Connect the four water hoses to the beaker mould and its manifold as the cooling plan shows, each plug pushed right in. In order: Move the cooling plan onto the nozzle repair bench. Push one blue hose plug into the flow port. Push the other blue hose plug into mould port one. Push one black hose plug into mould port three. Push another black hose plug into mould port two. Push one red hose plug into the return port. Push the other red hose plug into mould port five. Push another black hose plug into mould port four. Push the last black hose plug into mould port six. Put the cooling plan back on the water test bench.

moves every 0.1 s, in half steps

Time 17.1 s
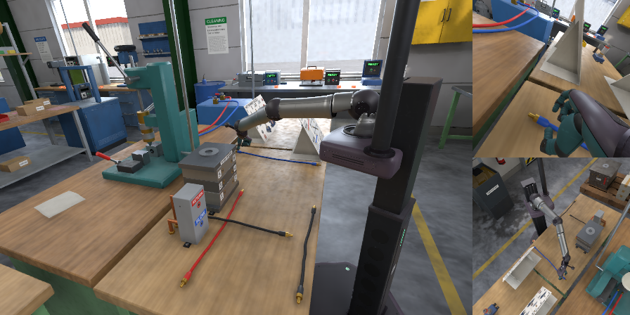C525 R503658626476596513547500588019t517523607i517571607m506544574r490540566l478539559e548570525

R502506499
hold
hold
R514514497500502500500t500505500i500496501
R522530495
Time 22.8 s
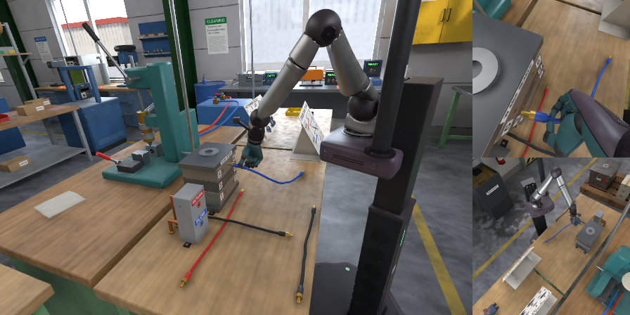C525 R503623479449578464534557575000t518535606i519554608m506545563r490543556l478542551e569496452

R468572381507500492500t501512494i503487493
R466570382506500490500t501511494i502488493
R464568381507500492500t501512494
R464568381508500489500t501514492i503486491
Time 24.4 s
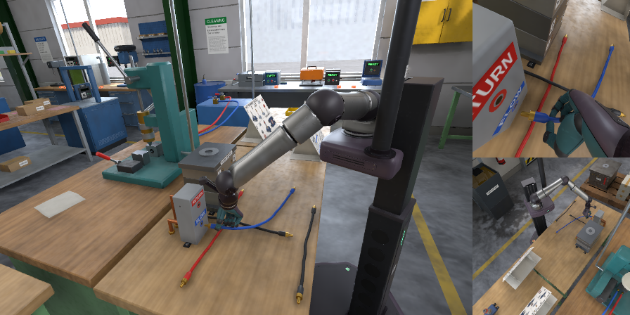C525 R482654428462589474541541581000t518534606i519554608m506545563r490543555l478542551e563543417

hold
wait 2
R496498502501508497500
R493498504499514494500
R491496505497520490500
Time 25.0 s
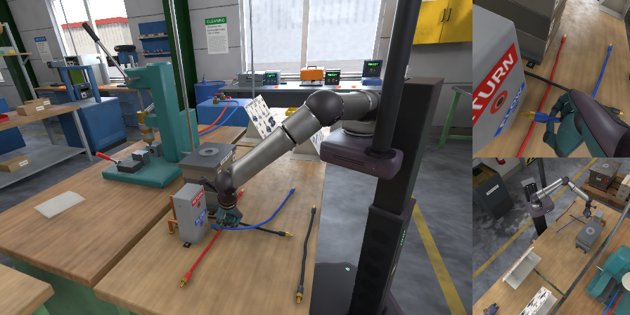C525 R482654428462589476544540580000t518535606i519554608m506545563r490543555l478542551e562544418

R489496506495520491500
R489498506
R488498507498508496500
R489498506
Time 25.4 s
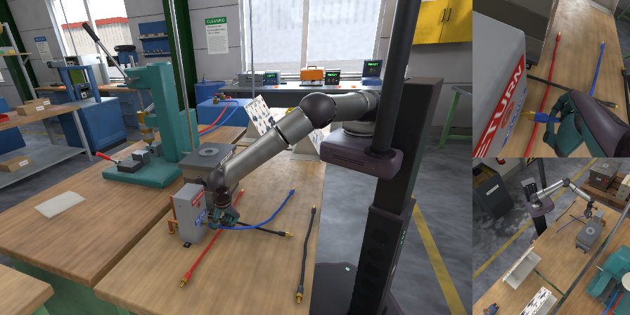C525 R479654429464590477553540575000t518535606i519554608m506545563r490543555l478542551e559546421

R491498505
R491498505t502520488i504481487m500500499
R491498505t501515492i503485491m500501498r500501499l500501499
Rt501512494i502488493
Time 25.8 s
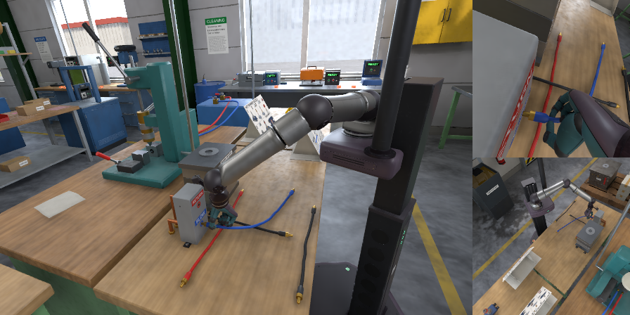C525 R478654429464591477553540575000t518534607i519554608m507545562r490544555l478542551e557548422

Rm500501500
Rt501514492i502486491m500499501r500499500l500499501
Rt501517490i502484489r500499501
Rt502519489i503482488
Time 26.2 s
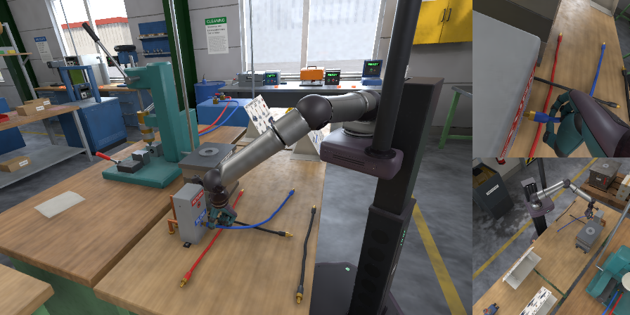C525 R477654429464591477553540575001t518534607i520554608m507545562r490543555l478542550e557548422

Rt502521487i503480486
R496498502t503524485i505478484
R489498506
R481498508t503523485
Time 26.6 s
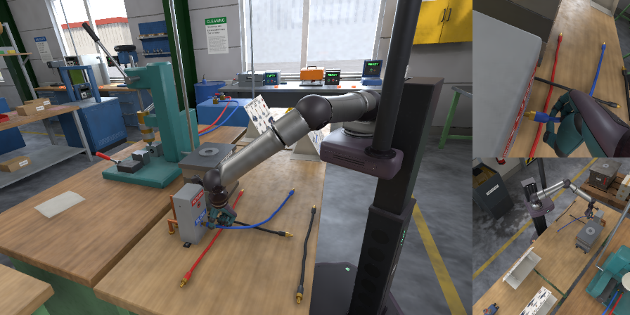C525 R477654429464591477553540575000t518535606i519554608m507545562r490543556l478542551e557548423

R474496511
R470496512
R470494512
R470494512
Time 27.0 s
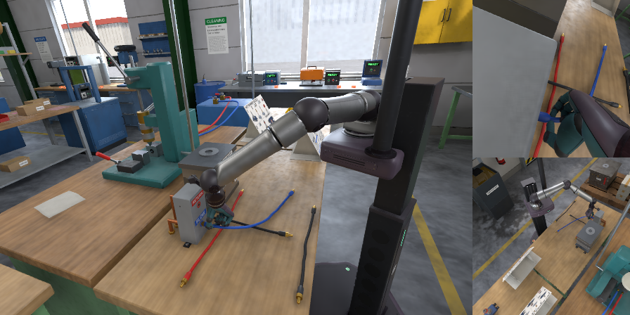C525 R475654430465591477554540575000t518535606i519555608m507545562r490543556l478542551e555550424

R471496513
R474496514
hold
hold
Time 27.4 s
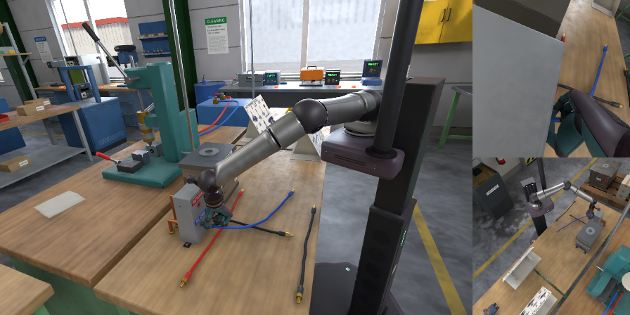C525 R473654430465591477554539575000t518535606i519555608m507545562r490543556l478542551e554551425

hold
R487496509
R501496506
R509498504
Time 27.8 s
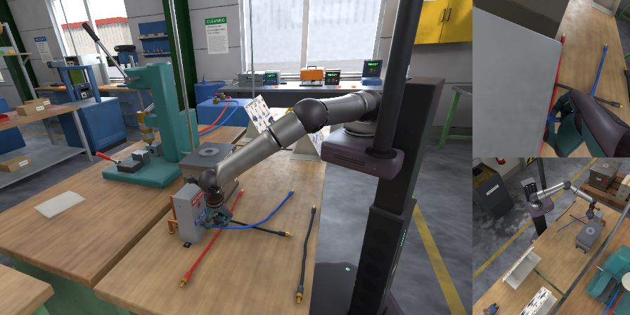C525 R474654430464591478553540575000t518535606i519555608m507545562r490543556l478542551e554551425

R513498502
hold
hold
R502498504
Rt502519488i504481487
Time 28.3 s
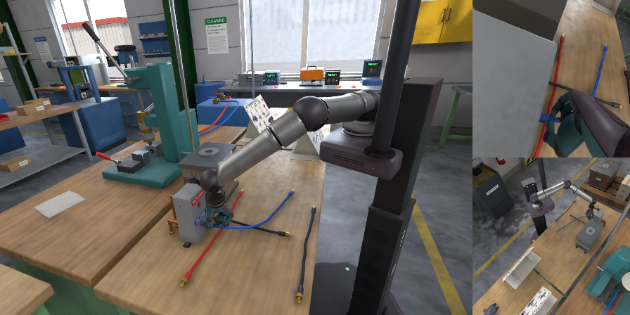C525 R474654430464591477553540575000t518535606i519555608m507545562r490543556l478542551e555549424

Rt501515492i503485491m500501499r500501499l500501499
Rt501511494i502488493
hold
Rm500500501l501499500
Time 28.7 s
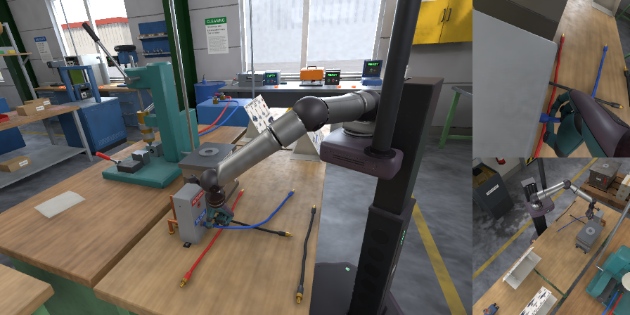C525 R475654430464591477553540575001t518534607i521555609m506546561r490544555l477543550e555549424

Rr500499500l501499501
Rt500507496i499494495m500499503r500498502
Rt499497499i497506498m500498507r500496504l501499503
Rt499490500i497514499m500497509r500498510l501498506
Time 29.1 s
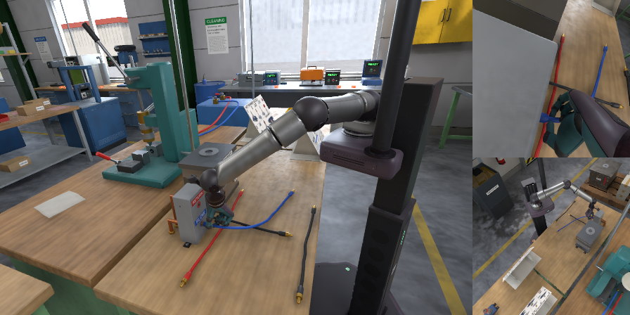C525 R475654430464591477553540575001t518534606i519556608m506545564r490542556l478542551e555549424

Rt500489501i498515500m500499508r500499509
Rm500499504
Rt500497500i500504500m500501503l500500502
R503498501
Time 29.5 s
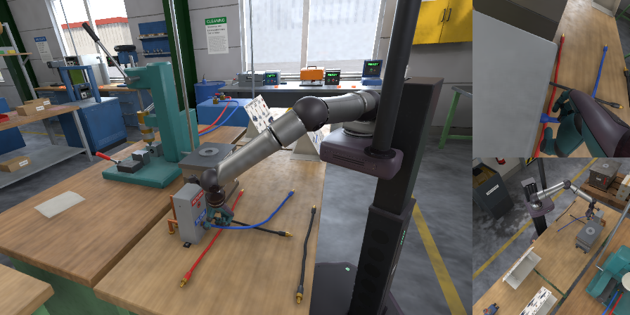C525 R475654430464591477553540575019t517523607i517571608m506543573r490540566l479540557e555549424

Ri500499500l500500502
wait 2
Rl500499501
R504494503500502500500
R514478513500504500500
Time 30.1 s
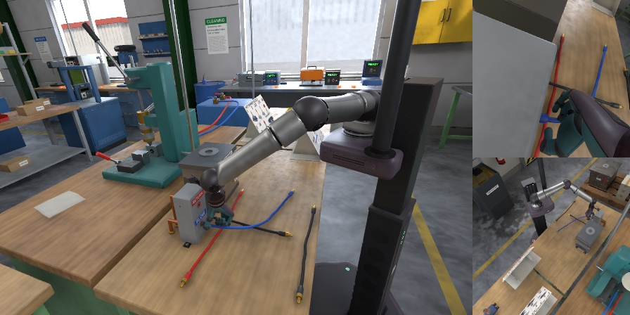C525 R475654431464591477554540574019t517523607i517570608m506544574r490540566l478539559e555549424

R529460528502510499500
R559452550504524495500
R585458570507540492500
R606474584510552488500e530454484
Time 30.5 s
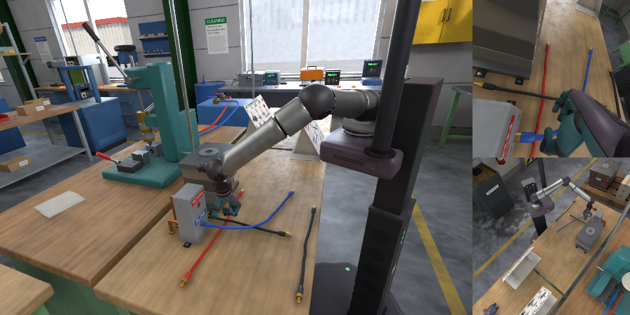C525 R482648437464592483562537569019t517523607i517570608m506544574r490540566l478539560e558540423

R613488587511558487500
R613500589512562484500
R613506587510564485500
R611508588510566485500
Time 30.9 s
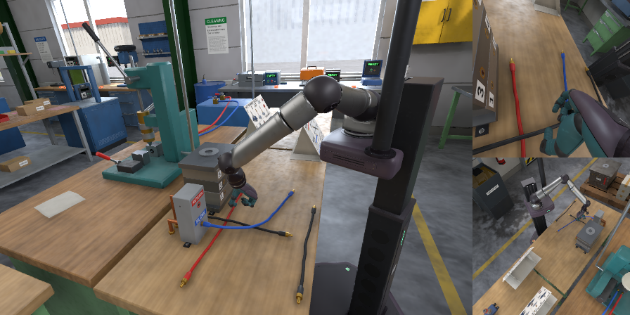C525 R503647454469595502587527542019t517523607i517570608m506544574r490540566l478539560e562535421

R608510587510568485500
R606510584512568484500
R604512580512568484500
R604512576512568484500e478514519
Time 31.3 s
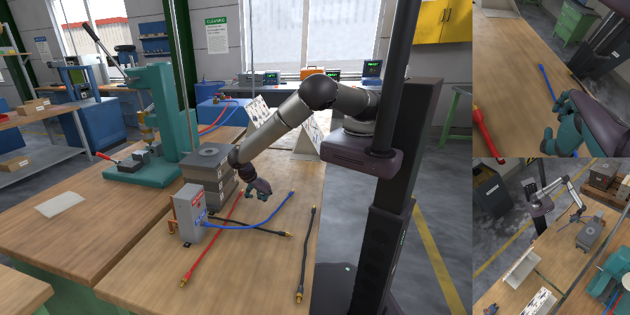C525 R520649469481596518598518507019t517523607i517570608m506544574r490540566l478539560e560534424

R603512574511568483500e476528515
R603512574508568482500e475538513
R604512576506568481500e468544521
R607514577504568482500e462540534
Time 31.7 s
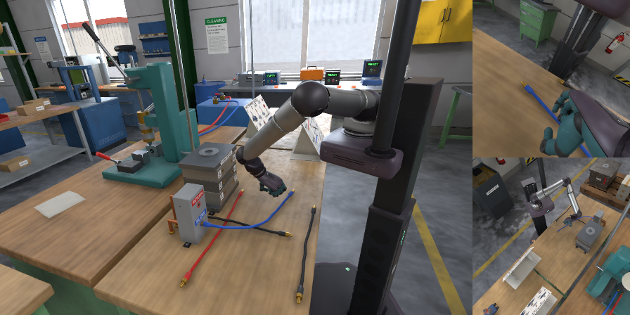C525 R538651481500596527595509470019t517523607i517570608m506544574r490540566l478539560e556539426

R607516577499564482500e451532556
R596520569497556486500e450528563
R580526557495544491500
R555530539496530493500
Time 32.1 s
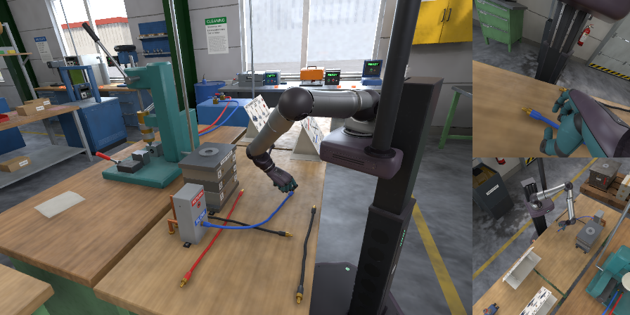C525 R553655492515596523582501442019t517523607i517570608m506544574r490540566l478539560e548544436

R535530522
R517520511499508498500
R509510504
hold
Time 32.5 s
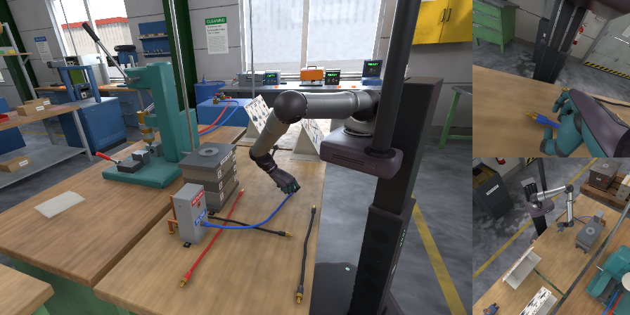C525 R556658494518596522578500438019t517523607i517570608m506544574r490540566l478539560e545547440

hold
hold
R503516494498492501500t500505500i500495500
R502530487498486501500
R504542486498486501500i500495500
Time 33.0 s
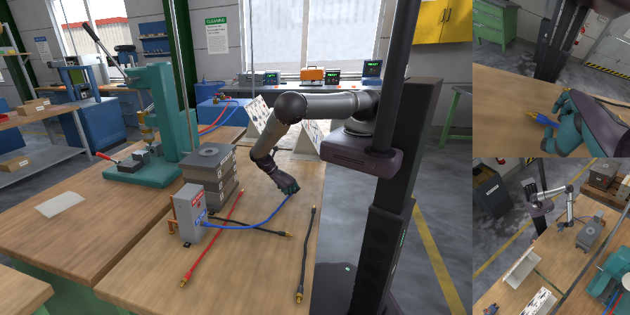C525 R556660493517596522580500440014t517526607i517567608m506544574r490540566l478539560e545549440

R503542489t500502500i500495500
R503534496501496502500t500502500i500495500
R504526498t500502500i500495500
R502514499t501503500i501495500
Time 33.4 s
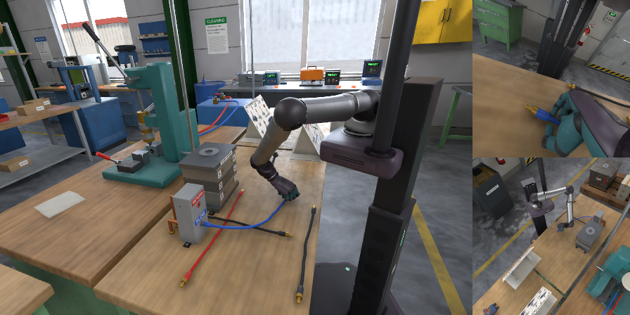C525 R556667492515596523582500443008t517529607i518561608m507544574r490540566l478539560e545553439

Rt501504500i501495500
Rt500504500i501495500
R503500501t500504500i501495500
Ri500495500
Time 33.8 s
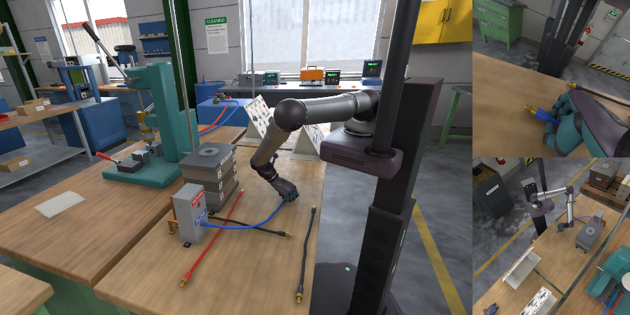C525 R556668492515596523583500444002t518533607i519556609m507544574r490540566l478539560e545553439

Rt500501499i500499499
Rt500509495i501491494m500500499r500500499l501500499
Rt502518489i504483488m500500497r500500497l501500497
Rt502519489i504482488
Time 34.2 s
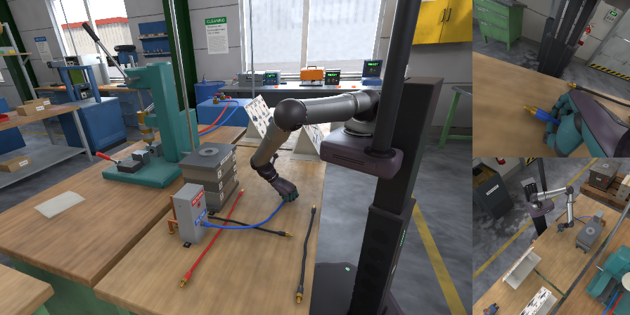C525 R556668492515596523583500444001t518534606i519555608m507544574r490540566l479539559e545553439

Rt501513493i503487492m500500497r500500497l501501497
Rt500510495i502490494m500500497r500500497l501501497
Rm500500497
R503492501m500500497r500500497l500500498
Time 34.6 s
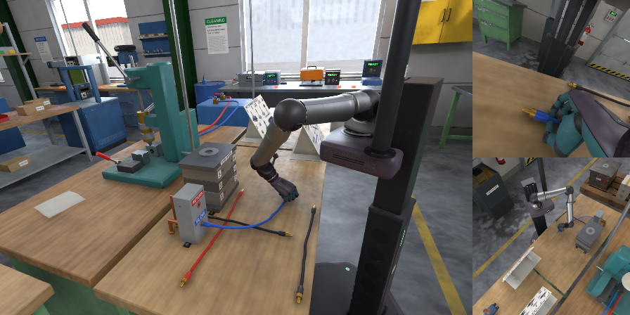C525 R556668492515596523583500444000t518534606i520555608m507544569r491540561l480540555e544553439

R500476500500498500500m500500497l500500498
R493460499497488499500i500489494m500500497r499500497l500500498e514476479
R478448496495470498500m500500497l500501498
R463450490492454498500t500511495m500500497r500501498
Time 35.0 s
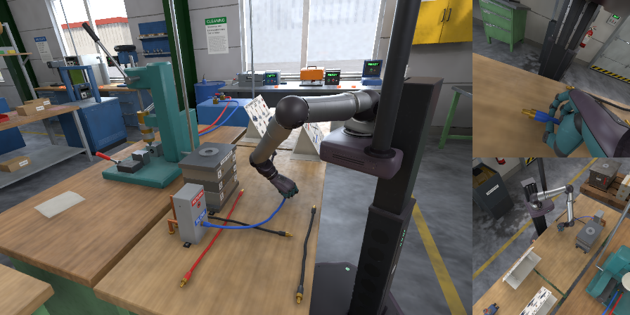C525 R555663492514596522586499449000t519534606i522554608m507544565r490540558l479540552e546550437

R453462489493444495500m500501498l500501499
R448476487494438494500r500501499
R445486486496438493500m500501499r499501499l500501499
R442490486498436492500
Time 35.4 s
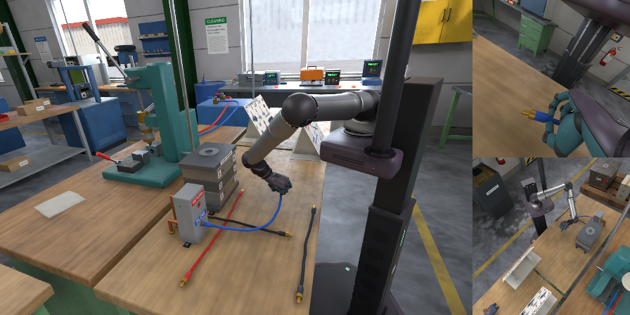C525 R546658490510597522598495480001t519534607i523554608m507545563r490541557l478541551e550548431

R441492484500436491500r500502499
R440494482500436491500
R439494480502438492500e528526460
R438492481504438491500e534524457
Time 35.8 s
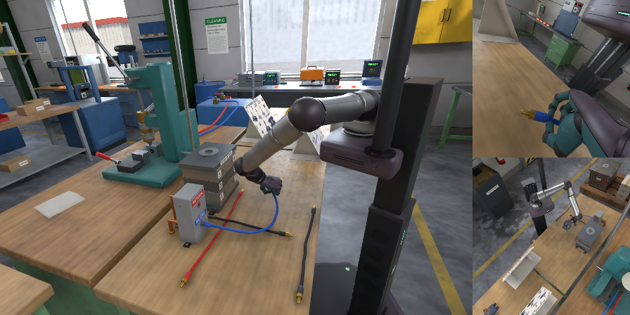C525 R536657487506597525598490515001t519534607i523554608m507545563r490543556l478542550e554550425

R438492481505438493500e531526461
R438492481507436492500e530526463
R438492481508438494500e531522465
R438494481508438494500e537526462
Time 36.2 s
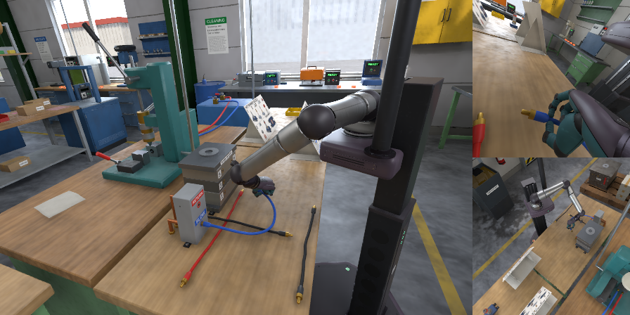C525 R525656484501596529586484548001t519534607i523554608m507545563r490543556l478542550e559554419

R438494481509438495500e534524466
R436492482509436495500e537528464
R434492483512436496500e534522466
R435492485510442497500e529526473
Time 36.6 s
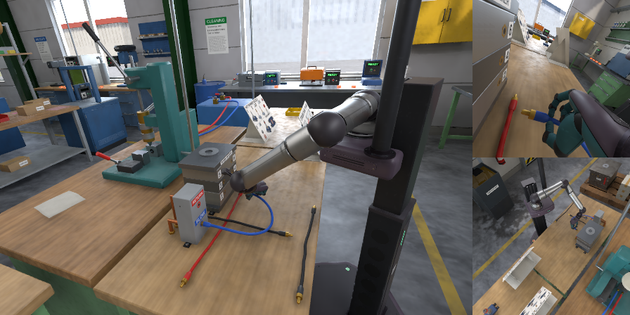C525 R515655482494594532567479572001t519534607i523554608m507545563r490543556l478542550e565558413

R440494489508452498500t500514492i499487492e518520483
R446496497506464499500
R456496503504476500500t500512494i499489494
R469498505
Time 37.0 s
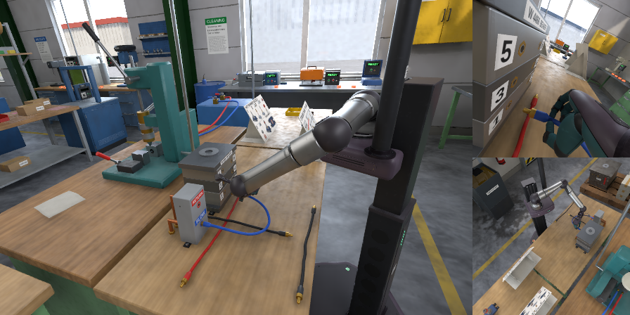C525 R505654480487593534545475586001t518534607i519554608m507545563r490543556l478542550e567561411

R482498505
hold
Ri499489493
hold
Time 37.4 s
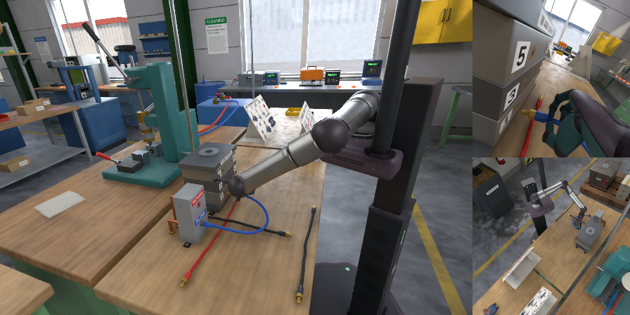C525 R502654481486593535542474587001t519534607i521554608m507545563r490543556l478542550e566562412

hold
R501500502501506502500
R497500504502510504500
R496500505500516504500
